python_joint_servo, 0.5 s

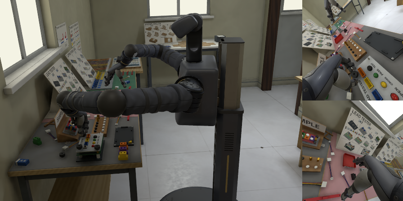R joints 100 58 -82 126 -112 95 -100, 488 -226 173, 0 0 -100, 97 -26 0, 96, tips 15 -12 123, 21 106 124, 4 106 125, -13 107 122, -28 104 102. L joints 105 46 -113 90 -48 55 121, 542 167 72, 0 1 -100, -7 100 1, 25, tips 14 -27 124, 24 -67 126, 6 -67 125, -10 -41 60, -22 -41 54. Torso joints 532. Base. Camera 35 1300 659, 15 -92 -35, -99 -15 -4
right.servo_j([1.751, 1.004, -1.429, 2.190, -1.963, 1.658, -1.749])
right.gripper.move(0.096)
right.move_thumb(0.015, -0.012, 0.123)
right.move_index(0.021, 0.106, 0.124)
right.move_middle(0.004, 0.106, 0.125)
right.move_ring(-0.013, 0.107, 0.122)
right.move_little(-0.028, 0.104, 0.102)
left.servo_j([1.841, 0.807, -1.978, 1.563, -0.832, 0.967, 2.112])
left.gripper.move(0.025)
left.move_thumb(0.014, -0.027, 0.124)
left.move_index(0.024, -0.067, 0.126)
left.move_middle(0.006, -0.067, 0.125)
left.move_ring(-0.010, -0.041, 0.060)
left.move_little(-0.022, -0.041, 0.054)
torso.move(0.532)
base.move(0.000, 0.000, 0.000)

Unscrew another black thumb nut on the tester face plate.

left.servo_j([1.709, 0.472, -1.849, 1.081, -0.784, 1.723, 1.127])
left.gripper.move(0.028)
left.move_thumb(0.014, -0.025, 0.124)
left.move_index(0.024, -0.068, 0.126)
left.move_middle(0.006, -0.069, 0.125)
left.move_ring(-0.010, -0.040, 0.066)
left.move_little(-0.022, -0.041, 0.058)
